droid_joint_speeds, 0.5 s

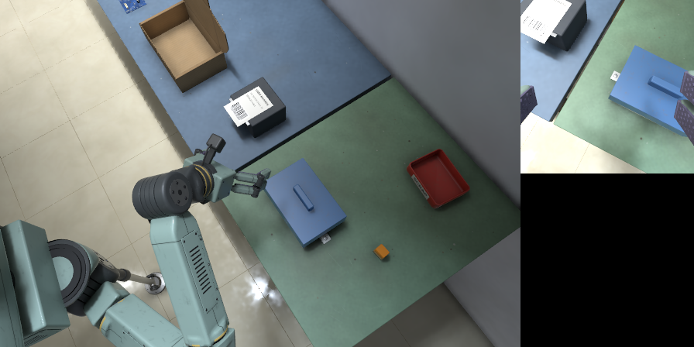R joints 63 95 -43 130 -82 92 37, 628 58 242, 57 30 -77, 54 -84 7, 120. Torso joints 538. Base. Camera 583 -269 992, 9 36 -93, 90 -43 -8

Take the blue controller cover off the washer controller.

[0.10, -0.15, -0.35, -0.08, -0.64, -0.12, 0.30, 0.00, 0.002, 0.000, 0.000, 0.000]
